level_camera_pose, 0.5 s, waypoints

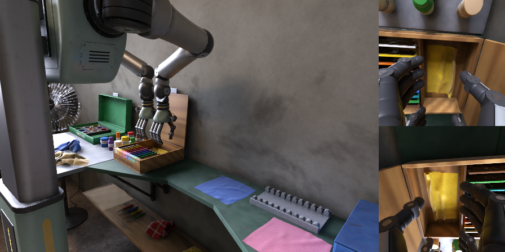R -114 341 1124, 3 100 5, -70 6 -71, 59, tips 0 -39 145, 23 37 147, 0 37 146, -23 37 147. L -197 344 1206, 4 100 4, 71 -6 70, 58, tips 0 39 145, 23 -38 146, 0 -37 146, -23 -37 147. Base. Camera 454, 1 24 97, 100 -2 0
R472585531503600505430506429059t500500500i500500500m500500500r500500500 L451586551504600504571494570058t500500500i500500500m500500500r500500500 B500500500

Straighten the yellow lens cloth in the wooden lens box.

R472589531503600504430505429059i500501500 L451589552503600504571495570058
